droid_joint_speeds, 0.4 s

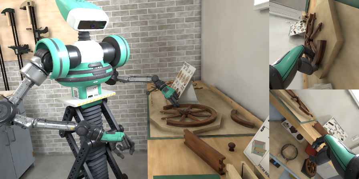R joints -9 50 -33 120 29 -19 -6, 368 -102 854, 36 20 -91, 58 71 39, 26, tips 15 26 124, 24 67 125, 6 67 125, -10 40 66, -21 39 60. L joints -48 17 44 123 77 -44 -93, 272 477 901, 46 41 -79, -74 67 -7, 18, tips 16 -29 124, 24 -62 125, 7 -62 124, -10 -43 56, -22 -42 51. Torso joints 353. Base. Camera 986 -684 1344, -66 71 -23, 74 67 -7

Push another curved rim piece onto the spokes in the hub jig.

[0.00, 0.00, 0.00, 0.00, 0.00, 0.00, 0.00, 0.73, 0.000, 0.000, 0.000, 0.000, 0.000, 0.000, 0.000, 0.000, 0.000, 0.000, 0.000, 0.000, 0.000, 0.000, 0.000, 0.00, 0.00, 0.01, 0.00, 0.00, 0.00, 0.01, 0.78, -0.006, 0.066, 0.021, 0.004, -0.032, 0.010, 0.001, -0.033, 0.014, 0.000, 0.000, 0.000, 0.000, 0.000, 0.000, 0.000, 0.000, 0.000, 0.000]
